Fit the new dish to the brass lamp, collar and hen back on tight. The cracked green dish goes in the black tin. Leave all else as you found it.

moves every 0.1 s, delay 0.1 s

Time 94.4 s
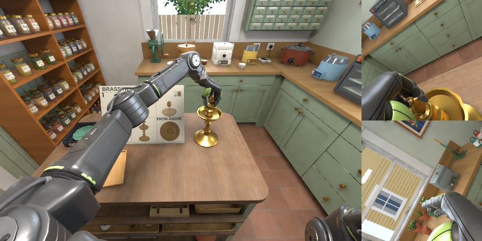C538 R625520272573490567568512428096t515488623i521606624m504606625r487607622l472604602e581597266 L535589393501600500402500480023t517473624i521433626m504437625r488441621l472440609e467556332 E527538

L499499496500517500500t499480494
hold
L499499495
hold
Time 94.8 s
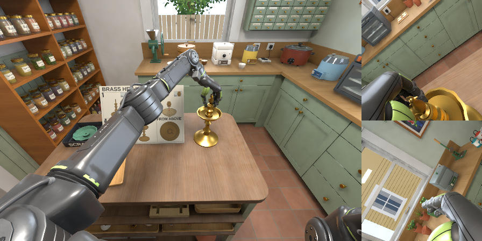C538 R625520272573490567568512428096t515488623i521606624m504606625r487607622l472604602e581597266 L535589393501600500400501494023t518473624i521433626m504438625r488441621l472440609e474553331 E527538

Lt497480494m501503499
Lt497481495
Lt499491498i500508498m500501499
L499498496t501500500i500499500m499500500
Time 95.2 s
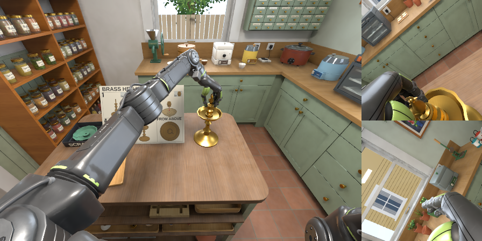C538 R625520271573490567568512428096t515488623i521606624m504606625r487607622l472604602e581597266 L535589393501600500400501494023t517474624i521433626m504437625r488441621l472440609e474553331 E527538

Lt501502500i500497500m500498500r500497500l500497500
Lt500504500i500496500m500496500r500495500l500495500
Lt499510500i500490500m500486500r500486500l500484500
Lt499522499i500480499m501477499r500472500l498474500
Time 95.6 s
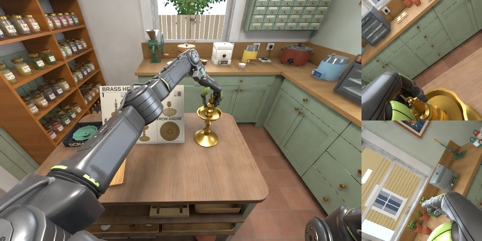C538 R625520272573490567568512428096t515488623i521606624m504606625r487607622l472604602e581597266 L535589393501600500400501495035t517479625i521427626m503431625r488435621l472432609e475552331 E527538

Lt499529499i500471499m501466499r500470502l500468496
Lt499525499i500476499m501472500r500474501l501476493
L499493497500498501500t499516498m500482500r500483499l502486494
L499483497500495500500t499507499i500494499r500488498l500493496
